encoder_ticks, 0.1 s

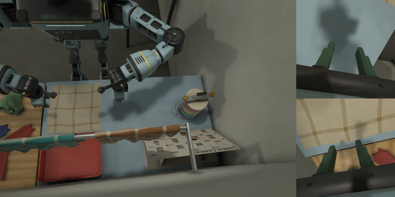R joints 115 40 -99 115 85 -82 -14, 443 -158 108, 0 0 -100, 100 -1 0, 40. L joints 126 51 -104 117 93 -82 -23, 446 229 156, -1 0 -100, -100 -3 1, 45. Torso joints 404. Base. Camera 832 252 1106, -35 13 -93, 9 99 10
3360,2507,925,3358,3011,1120,1887,40,3487,2629,870,3382,3106,1113,1786,45,404,0,0,2048

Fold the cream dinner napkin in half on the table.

3338,2503,915,3348,2988,1136,1885,42,3448,2557,863,3369,3073,1142,1844,45,405,0,0,2048
